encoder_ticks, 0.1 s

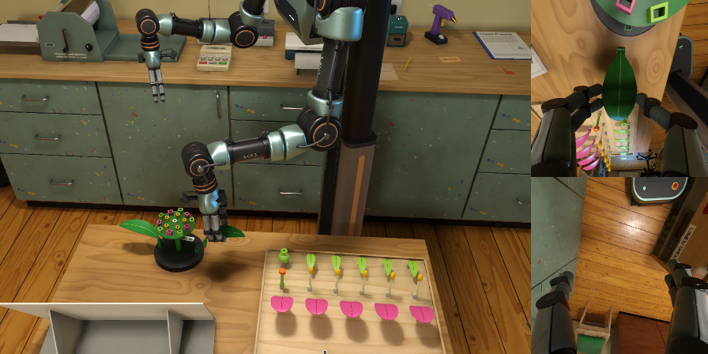R joints 13 16 93 16 -106 -89, 481 -331 243, 0 0 -100, 0 100 0, 126, tips 0 -75 146, 12 74 147, -12 74 147. L joints 4 9 86 4 -101 62, 395 312 139, -19 7 -98, -45 -89 2, 45, tips 0 31 145, 12 -30 146, -12 -30 147. Torso joints 945. Base. Camera 557 1300 1111, -22 -75 -62, -96 28 0
2193,2231,3108,2234,845,1034,126,0,-75,146,12,74,147,-12,74,147,2092,2149,3024,2099,904,2754,45,0,31,145,12,-30,146,-12,-30,147,945,0,0,2048

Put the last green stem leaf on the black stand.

2192,2231,3111,2234,844,1035,126,0,-75,146,12,74,147,-12,74,147,2114,2110,2978,2053,930,2747,30,0,26,144,12,-27,145,-12,-26,145,945,0,0,2048
